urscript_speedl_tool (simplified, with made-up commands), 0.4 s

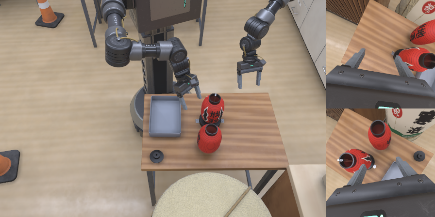R 122 1039 782, 32 88 -36, -74 -1 -68, 85. L 411 1050 893, 10 88 -46, -98 0 -22, 85. Base. Camera 2032, -1 81 58, 100 1 0

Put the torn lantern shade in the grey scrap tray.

right: speedl(in_tool([0.056, -0.208, -0.009, 0.17, 0.01, -0.26]), a=5)
right: rq_move(57)
left: speedl(in_tool([0.000, 0.000, 0.000, 0.00, 0.00, 0.00]), a=5)
left: rq_move(58)
set_base([0.000, 0.000, 0.000])
